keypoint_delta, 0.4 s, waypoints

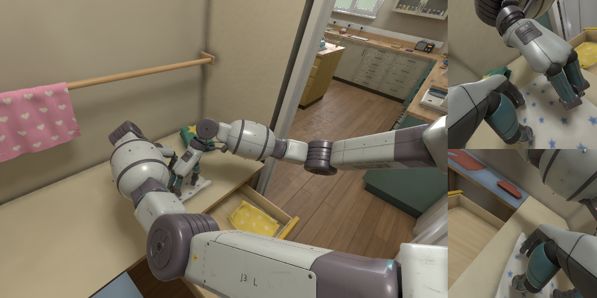R -73 676 603, 0 100 0, -69 0 -72, 56, tips 21 20 153, 30 97 155, 6 97 154. L -173 675 673, 1 100 1, -69 1 -73, 56, tips 22 -20 153, 30 -96 155, 6 -96 155. Base. Camera 1526, 7 61 79, 99 -12 0

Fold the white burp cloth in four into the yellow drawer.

R501530501496499497502499503t500501500i500500500m500499500 L500530499502500504496501498t500501500i500500500m499500500 B500500500
